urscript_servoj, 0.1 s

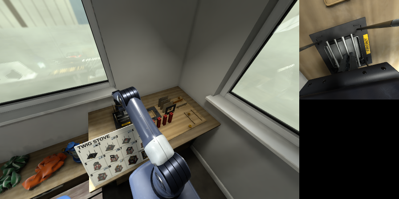R joints -9 73 45 1 68 -81, 655 92 65, -10 0 -100, -100 1 10, 7. Torso joints 583. Base. Camera 17 118 813, 66 -31 -69, -43 -90 0
servoj([-0.1488, 1.2772, 0.7811, 0.0138, 1.1795, -1.4213])
rq_move(239)
set_torso([0.583])
set_base([0.000, 0.000, 0.0000])

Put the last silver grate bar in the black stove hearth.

servoj([-0.1502, 1.2893, 0.7807, 0.0140, 1.1683, -1.4201])
rq_move(255)
set_base([0.000, 0.000, 0.0003])
